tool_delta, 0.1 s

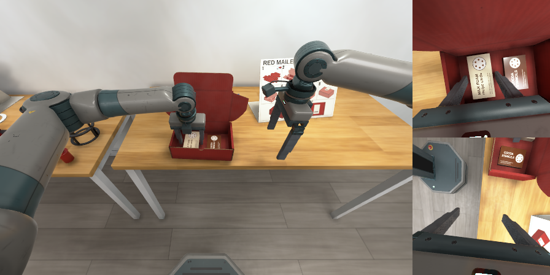R 240 396 366, 0 100 0, 5 0 100, 128. L -67 518 473, 1 98 20, 100 0 -5, 82. Base. Head 0 46. Camera 544, 0 72 69, 100 0 0

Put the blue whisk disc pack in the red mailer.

R500500500 L506500461499499510500 B500500500 E499500
